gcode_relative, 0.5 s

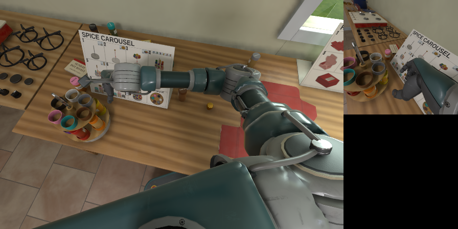R 494 122 209, -4 42 -91, 99 11 1, 37, tips 15 11 124, 15 82 126, 6 44 74, -10 40 66, -22 40 60. Base. Head -17 66. Camera 111 -20 732, 39 -12 -91, -30 -95 0

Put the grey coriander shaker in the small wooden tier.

G91 G1 X-11.8 Y-118.8 Z-4.9 A-1.8 B-0.4 C-11.9 S36.4
